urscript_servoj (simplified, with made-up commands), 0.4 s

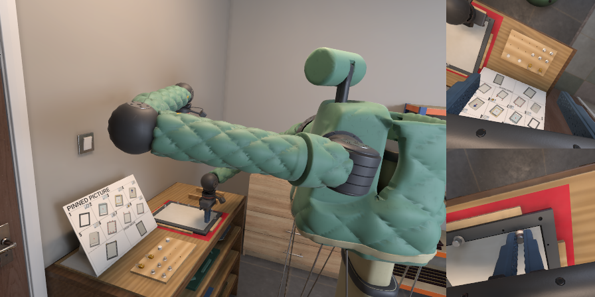R joints 43 64 -73 124 58 -80 71, 544 -310 75, 0 0 -100, 20 98 0, 10. L joints 99 21 -85 110 -79 95 -90, 633 -98 511, 0 0 -100, 0 100 0, 110. Torso joints 857. Base. Camera 317 983 794, 13 -96 -25, -99 -15 6
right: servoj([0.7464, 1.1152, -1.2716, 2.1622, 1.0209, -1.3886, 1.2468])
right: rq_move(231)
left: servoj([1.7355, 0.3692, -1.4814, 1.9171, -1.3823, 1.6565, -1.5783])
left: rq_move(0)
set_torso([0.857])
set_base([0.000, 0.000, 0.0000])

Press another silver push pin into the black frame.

right: servoj([0.7327, 1.1658, -1.2653, 2.1634, 1.0315, -1.3609, 1.2015])
right: rq_move(254)
left: servoj([1.7348, 0.3707, -1.4816, 1.9161, -1.3825, 1.6566, -1.5806])
set_base([0.000, 0.000, -0.0001])
